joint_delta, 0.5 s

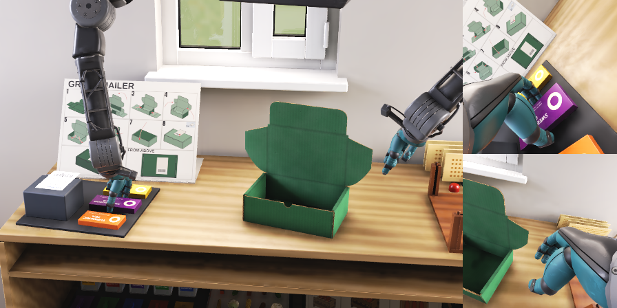R joints -64 72 -52 115 84 57 -19, -54 -278 205, 3 37 -93, 100 -7 0, 40, tips 15 20 124, 24 74 125, 6 74 125, -10 40 66. L joints -41 47 -68 67 -82 -64 148, -130 425 24, 0 23 -97, -100 -6 -1, 64, tips 15 -8 125, 23 -87 125, 6 -86 126, -10 -40 66. Torso joints 694. Base. Camera -1631 -410 867, 88 30 -38, 32 -95 1

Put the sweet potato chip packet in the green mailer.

R500500500500500500500501t500500500m500500500r500500500 L503496500494502506500479t500498500i500514500m500504499r500500500 B500500500
